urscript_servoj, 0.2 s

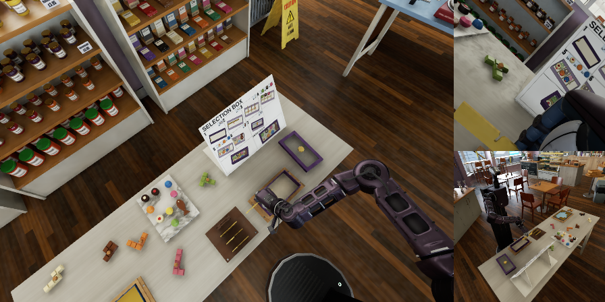R joints 78 34 -110 103 21 -67 101, 554 -96 98, 18 -2 -98, 98 -10 18, 0, tips 12 34 104, 19 43 106, 6 43 105, -8 34 49, -18 35 44. Torso joints 771. Base. Camera 472 106 1008, 34 -27 -90, -72 -69 -6
servoj([1.3628, 0.5988, -1.9201, 1.7942, 0.3687, -1.1718, 1.7655])
rq_move(255)
set_thumb([0.012, 0.034, 0.104])
set_index([0.019, 0.043, 0.106])
set_middle([0.006, 0.043, 0.105])
set_ring([-0.008, 0.034, 0.049])
set_little([-0.018, 0.035, 0.044])
set_torso([0.771])
set_base([0.000, 0.000, 0.0000])

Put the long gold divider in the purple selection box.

servoj([1.3289, 0.7607, -1.9200, 1.8829, 0.3000, -1.1214, 1.7413])
set_thumb([0.017, 0.061, 0.089])
set_index([0.015, 0.027, 0.098])
set_middle([0.003, 0.029, 0.097])
set_little([-0.018, 0.034, 0.044])
set_base([0.000, 0.000, -0.0001])
